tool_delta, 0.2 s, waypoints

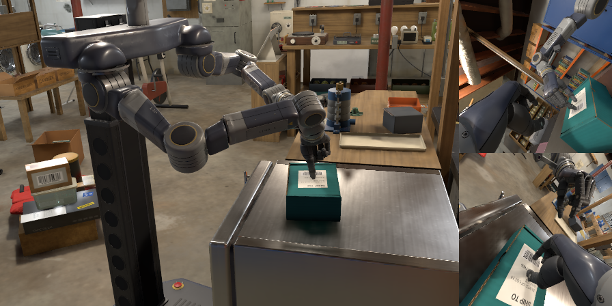R 205 504 1153, 14 99 -2, 16 0 99, 13, tips 15 26 124, 15 65 125, 6 43 74, -10 40 66, -22 39 60. L 211 416 1279, 45 58 -68, 4 75 67, 17, tips 15 -25 124, 15 -69 125, 6 -44 74, -10 -40 66, -21 -39 60. Base. Camera 1438, -2 36 93, 100 5 0

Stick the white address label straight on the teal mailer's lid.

R501498511501501500488t501513497i502488497m500500497r500500497l501500497 L499500501500500500501t500501500i500500500m500500500r500500499l500500500 B500500500
